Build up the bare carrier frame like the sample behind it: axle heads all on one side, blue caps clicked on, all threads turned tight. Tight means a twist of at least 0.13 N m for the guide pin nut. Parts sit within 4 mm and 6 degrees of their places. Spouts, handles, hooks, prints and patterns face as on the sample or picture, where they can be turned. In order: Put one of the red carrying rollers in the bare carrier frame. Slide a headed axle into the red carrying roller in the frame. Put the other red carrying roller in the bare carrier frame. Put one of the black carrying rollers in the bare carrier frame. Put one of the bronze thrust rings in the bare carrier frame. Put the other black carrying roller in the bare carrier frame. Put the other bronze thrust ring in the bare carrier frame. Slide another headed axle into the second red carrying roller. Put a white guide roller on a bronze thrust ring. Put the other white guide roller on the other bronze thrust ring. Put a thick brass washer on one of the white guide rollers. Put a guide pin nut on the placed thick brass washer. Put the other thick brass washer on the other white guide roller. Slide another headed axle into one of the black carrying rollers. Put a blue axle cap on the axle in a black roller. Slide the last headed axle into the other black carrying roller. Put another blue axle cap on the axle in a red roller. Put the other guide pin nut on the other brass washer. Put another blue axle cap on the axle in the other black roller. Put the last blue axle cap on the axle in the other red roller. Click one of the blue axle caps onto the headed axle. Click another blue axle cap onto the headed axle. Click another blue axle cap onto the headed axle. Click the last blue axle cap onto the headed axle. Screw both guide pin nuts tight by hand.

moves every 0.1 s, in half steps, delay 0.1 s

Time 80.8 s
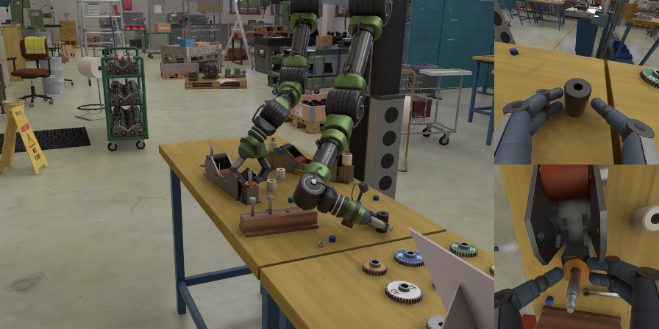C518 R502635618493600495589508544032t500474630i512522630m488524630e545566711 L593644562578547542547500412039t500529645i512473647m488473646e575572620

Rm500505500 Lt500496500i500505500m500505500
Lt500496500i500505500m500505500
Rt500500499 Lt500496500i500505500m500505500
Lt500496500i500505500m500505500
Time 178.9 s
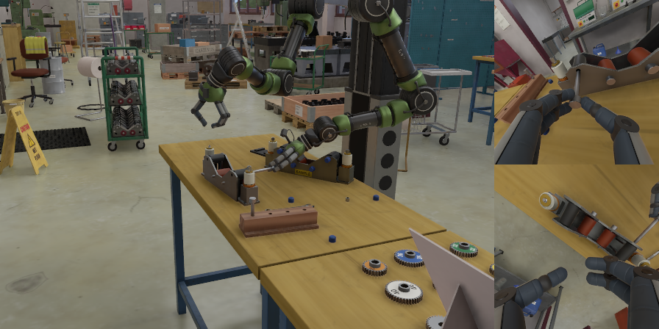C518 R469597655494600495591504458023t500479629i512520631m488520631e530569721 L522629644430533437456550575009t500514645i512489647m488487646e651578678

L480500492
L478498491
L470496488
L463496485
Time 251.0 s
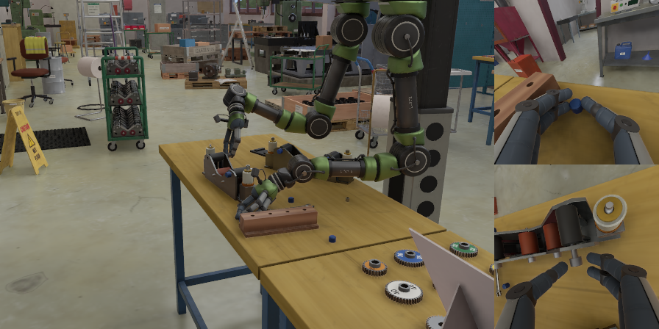C518 R487628683485591462466532589028t500478645i512523646m488523647e571611723 L497645580440537429437532571014t500515646i512486647m488484647e627613616

R507508523 L503480501i500506500
R494512525 L500474500t500499500i500505500
R487512524 L500474500i500505500
R482508513 Lt500497499i500501499m500501500
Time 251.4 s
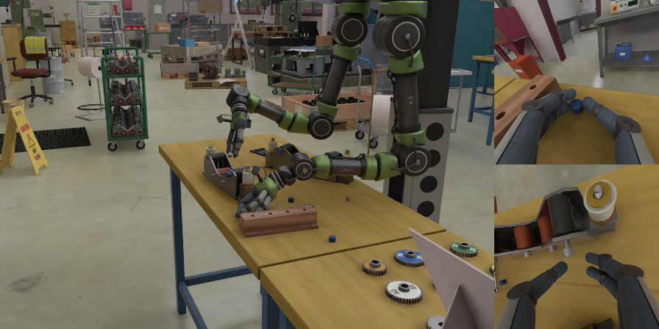C518 R488629686485591462467532589026t500478646i512521647m488521647e573612723 L497643580440537429437532571012t500517646i512492647m488484646e628613616

R479504502 Lt500494498i500503498m500504499
R478500491 Lt500491496i500504497m500506498
R479498490 Li500504498m500507498
R488498493 Lt500494498i500503499m500508498
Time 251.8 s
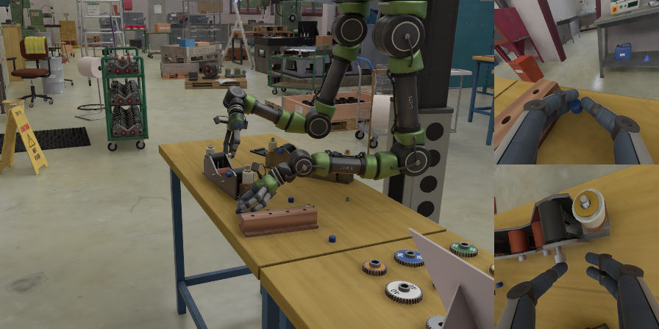C518 R485631688485591462467532589026t500478646i512521647m488521647e570611724 L497641580440537429437532571007t500514645i512495645m488484646e628613616

Lm500509497
R504498500 Lt500496499
R511498504 Li500501500m500510497
R518494509
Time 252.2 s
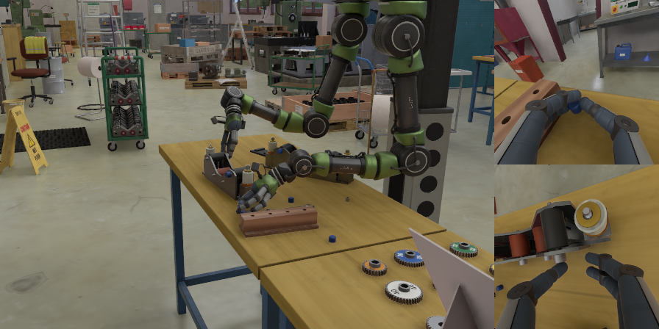C518 R483631687485591462466532589026t500478646i512521647m488521647e568610724 L497641580440537429437532571005t500512644i512498644m488483647e628613616

R521492510
R518492509
hold
hold
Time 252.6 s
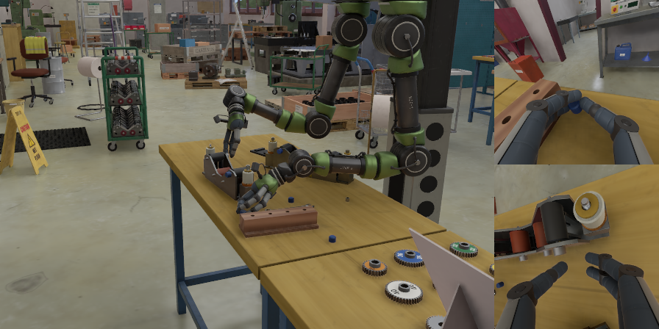C518 R486630688485591462467531589026t500478646i512521647m488521647e571611724 L497641580440537429437532571004t500512644i512499644m488484647e628613616

hold
Lm500510496
hold
hold
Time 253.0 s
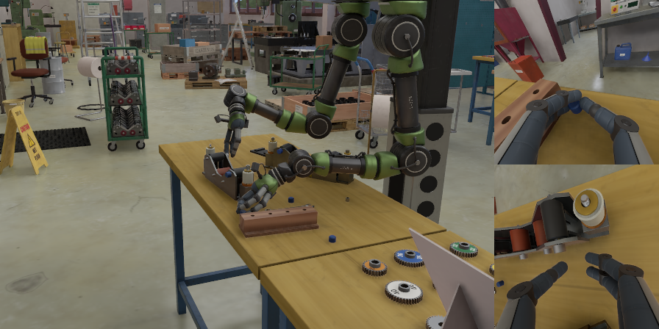C518 R486630688485591462467532589026t500478646i512521647m488521647e571611724 L497641580440537429437532571004t500512644i512499644m488484647e628613616

R514504493 L500494500505500497500
R529508481503498501500 L498488501512500497500
R551518459504494500500 L488476499522502491500
R568522435507490501500 L477468498531502485500
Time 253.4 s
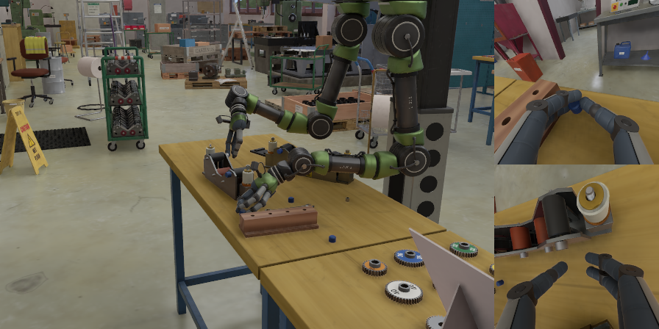C518 R488630687485591462466531589026t500478646i512521647m488521647e572612724 L497641580440540430437531571004t500513644i512499644m488484647e627613616

R574524410508488503500 L456464501537502480500
R571522391508486503500 L436468511539502474500
R562522381508486503500 L421480530537504471500
R551520377506486504500 L416494550535506467500
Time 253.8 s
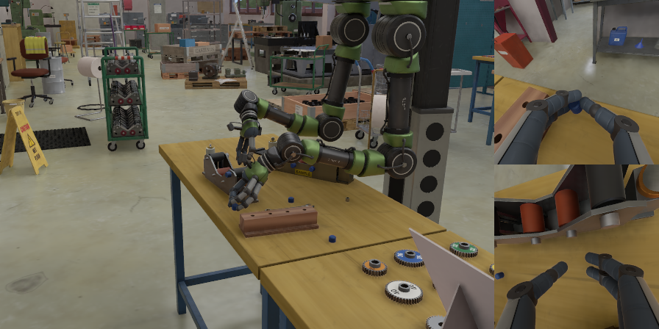C518 R500634672486593466460526588026t500478646i512521647m488521647e581613721 L489636581446560441441522577004t500513644i512499644m488484647e616614615

R541520384504488505500 L421504570532508464500
R532518397504490505500 L431508583531510463500
R525514423502492504500 L445506587528512462500t500496499m500511496
R516510447502494504500 L455506589527512460500
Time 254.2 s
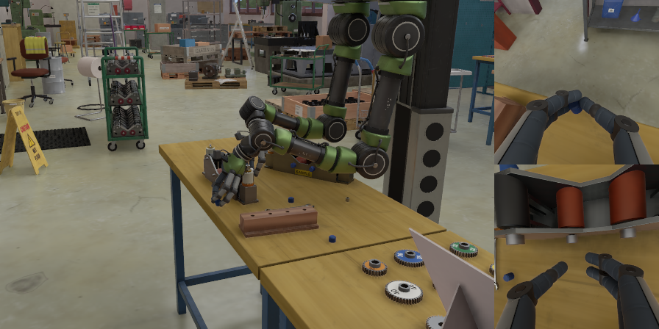C518 R506638656487594468454522586026t500478646i512521647m488521647e583613718 L478637590455577454447519583004t500513644i512499644m488484647e595613612

R511506472 L464502585524514459500
L469502582523514460500
L475500577523516460500
L478498573522516458500
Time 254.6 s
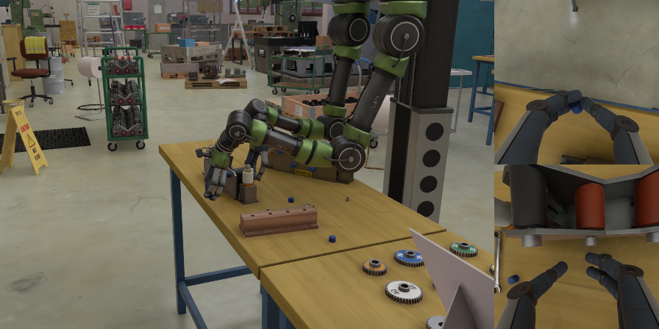C518 R508639649486594469451521585026t500478646i512521647m488521647e582613717 L471639605472591469457517589005t500513645i512499644m488485647e577609612

L483496569522516458500
L483494566519514457500
L487496564519514457500
L491496563517514458500
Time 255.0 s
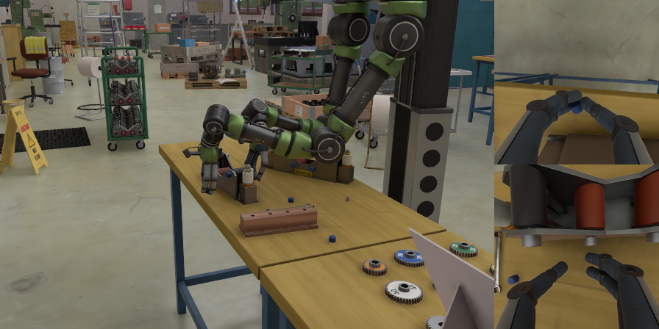C518 R508639649486594469451521585026t500478646i512521647m488521647e582613717 L467639618495598483470515594005t500513645i512499644m488485647e562602613

L496496560517514458500
L499496556516514456500
L502498555516514456500
L507502550516514456500
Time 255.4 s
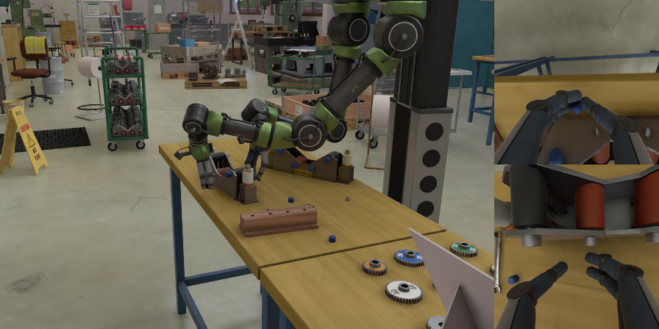C518 R508639649486594469451521585026t500478646i512521647m488521647e582613717 L467639628518598491482512598005t500513645i512499644m488485647e548592614

L512504543516512461500
L519504533513510467500
L523502524509508478500
L524500517505504487500
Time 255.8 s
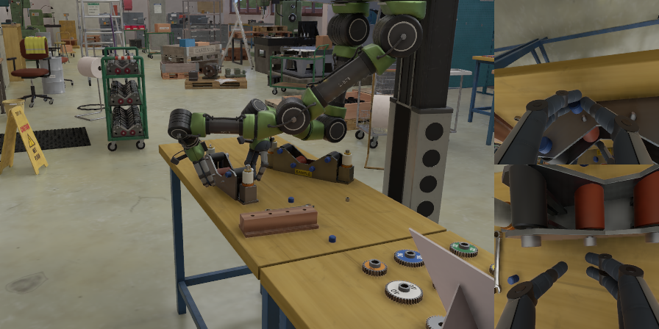C518 R507639649486594469451521585026t500478646i512521647m488521647e582613717 L468640634537593497490507599005t500513645i512499644m488485647e536579616

L519500511
hold
hold
hold
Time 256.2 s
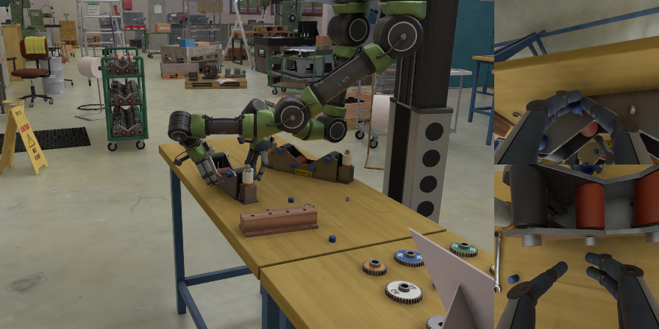C518 R508639649486594469451521585026t500478646i512521647m488521647e582613717 L471640637543590498492506599005t500513645i512499644m488485647e535578617

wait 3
R496500497 L505498502500502500500
R493500495 L508500503502506499500
R488502495 L510500506502510499500
R490500494 L510500506502510499500
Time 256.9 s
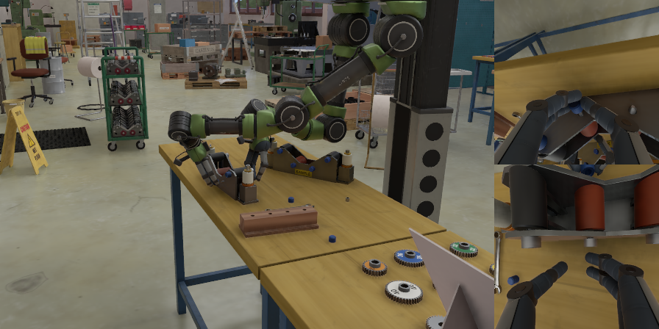C518 R507639648486594469451521585026t500478646i512521647m488521647e582613717 L471640637543590498493506600005t500513645i512499644m488485647e535578617

R491500495 L511500508500508500500
R494498496 L512500507500506500500
R497498499500500500500 L514500506
L514498506
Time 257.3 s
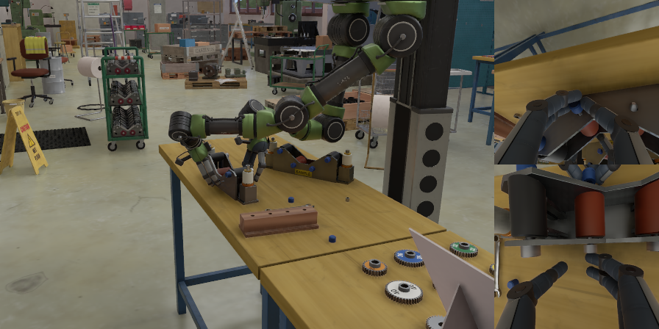C518 R505639648486594469451521585026t500478646i512521647m488521647e580613716 L473641638543590496498505600005t500513645i512499644m488485647e535578618

L514498506
L514498506
L513498505
L512498505
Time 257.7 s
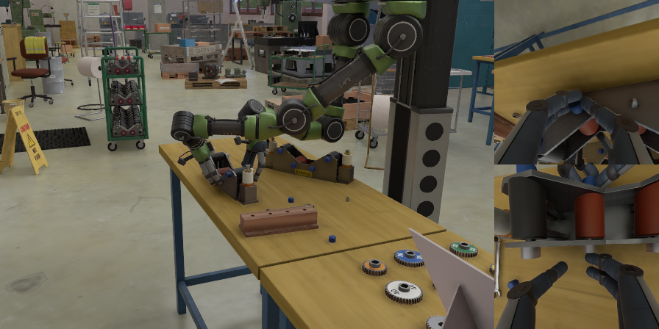C518 R505639648486594469452521585026t500478646i512521647m488521647e580613716 L475641639543590496498505600005t500513645i512499644m488485647e537581618

hold
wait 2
L504498500
hold
hold
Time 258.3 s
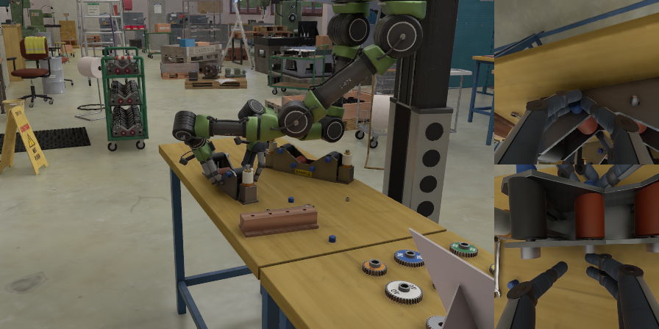C518 R505639648486594469452521585026t500478646i512521647m488521647e580613716 L476641640543590496498505600005t500513645i512499644m488485647e538582619

hold
Ri500500499 Lt500497499m500505498
Lt500499500m500501500
Lt500502500i500498500m500499500
Lt500503500i500497500m500498500
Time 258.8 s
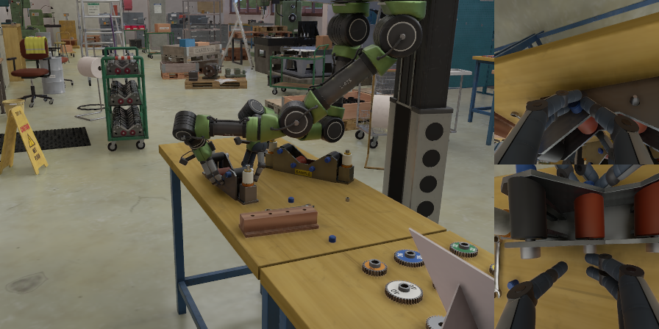C518 R505639648486594469452521585026t500478646i512521646m488521647e580613716 L476641640543590496498505600005t500513645i512499644m488483647e538582619

Lt500505500i500495500m500497499
Ri500500501 Lt500510500i500486501m500493499
Lt500514501i500482502m500491500
Lt500515501i500484502m500495500
